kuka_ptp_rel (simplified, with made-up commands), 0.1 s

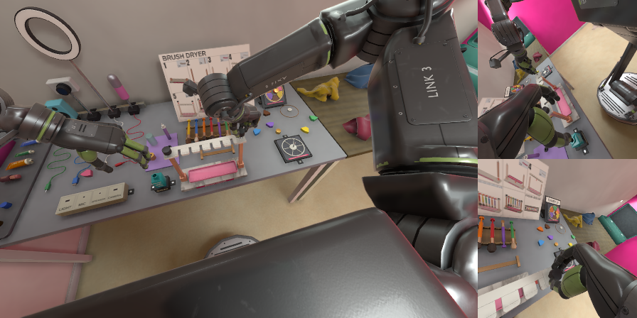R joints 115 22 -115 115 -100 95 -41, 441 -121 239, 0 0 -100, 65 -76 0, 17, tips 15 31 123, 23 62 124, 6 64 125, -10 43 56, -22 42 51. L joints 75 66 -62 117 116 -78 -42, 366 198 282, 1 0 -100, 4 100 0, 70, tips 15 -4 124, 24 -89 125, 7 -90 125, -10 -40 66, -22 -39 59. Torso joints 447. Base. Head -16 56. Camera 91 -18 624, 53 -15 -83, -27 -96 0

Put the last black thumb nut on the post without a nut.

R: PTP_REL {A1 -0.10, A2 -0.13, A3 -0.04, A4 -0.25, A5 0.18, A6 0.17, A7 0.28}
R: GRIP(1.8)
L: GRIP(70.3)
